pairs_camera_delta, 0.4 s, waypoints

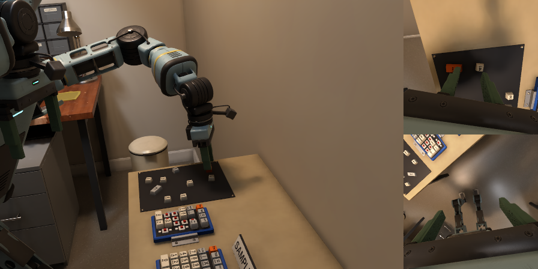R -306 6 694, 6 91 40, -21 40 -89, 110. L 19 78 1068, 16 91 37, -15 39 -91, 42. Base. Camera 546, -6 -91 -40

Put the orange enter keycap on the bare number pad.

R: position x=+0 y=+0 z=+0 | L: position x=+4 y=-4 z=+38 rotation rx=-0.4 ry=-10.6 rz=-4.3 | base forward=+0 left=+0 turn_left=+0.0
